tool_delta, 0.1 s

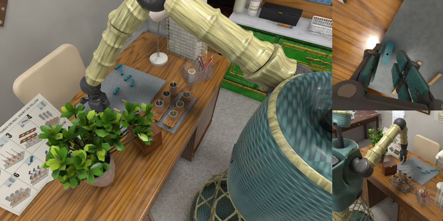R -340 880 624, 0 100 0, 27 0 96, 30. Base. Camera 942, -2 80 59, 100 3 0

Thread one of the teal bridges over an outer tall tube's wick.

R500500505 B500500500
